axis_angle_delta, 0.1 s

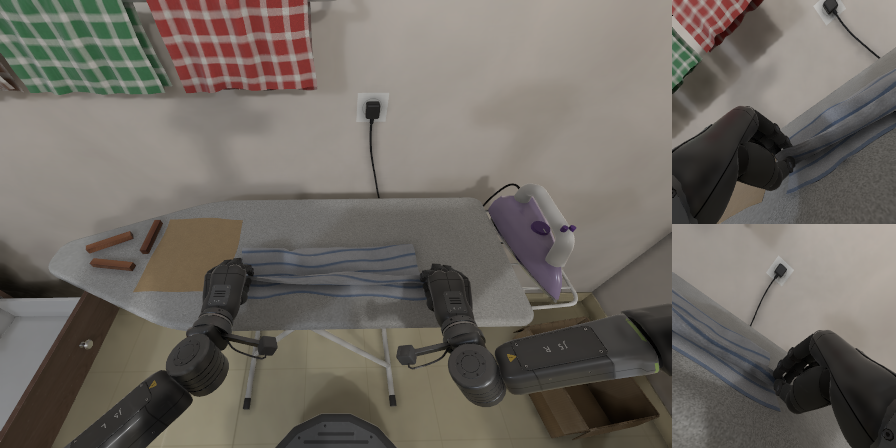R 398 -198 907, 64 0 -77, 77 0 64, 0, tips 15 41 121, 22 55 126, 4 55 125, -13 58 122, -29 60 110. L 412 197 905, 64 0 -77, -77 0 -64, 1, tips 16 -39 122, 21 -55 126, 3 -55 124, -12 -58 122, -28 -59 110. Base. Head 0 49. Camera 68 0 1479, 66 0 -75, 0 -100 0

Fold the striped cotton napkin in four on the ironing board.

right position: -0.2 0.0 0.0; rotation: 0.02 1.00 0.01 1.1; gripper: 3.1; thumb: 0.0 -1.8 0.3; index: -0.1 1.3 0.0; middle: 0.0 1.3 0.0; ring: 0.0 0.9 0.0; little: 0.1 1.0 0.0
left position: -0.2 0.0 0.0; rotation: 0.03 1.00 -0.01 1.0; gripper: 3.2; thumb: -0.1 1.7 0.2; index: 0.0 -1.6 0.0; middle: 0.1 -1.3 0.1; ring: 0.0 -0.9 0.0; little: 0.1 -1.1 0.0
base: 0.0 0.0 0.0
head: 0.2 0.0
